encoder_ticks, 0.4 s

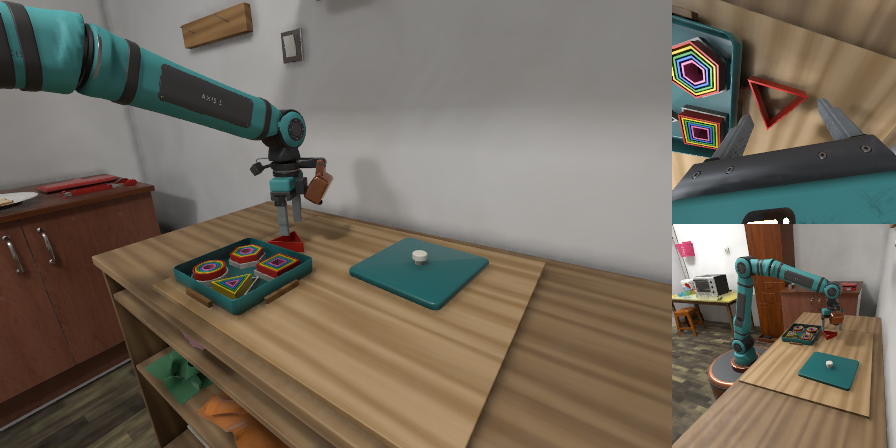R joints -7 11 98 0 71 62, 753 84 71, 0 0 -100, 82 57 0, 90. Base. Camera 304 -543 340, 65 68 -34, 71 -70 -5
1969,2177,3159,2048,2857,2758,90,0,0,2048

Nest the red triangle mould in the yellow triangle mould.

1970,2180,3174,2050,2835,2756,90,0,0,2048
